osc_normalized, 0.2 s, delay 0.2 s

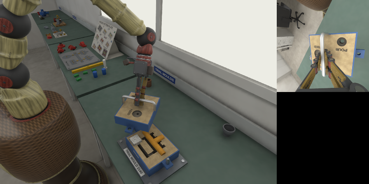R 334 -435 1049, -45 -13 -89, 85 26 -46, 11. Camera -99 -801 1524, 62 51 -60, 61 -79 -5

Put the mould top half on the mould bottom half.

[-0.114, -0.186, -0.005, -0.005, -0.004, 0.388, 1.00]
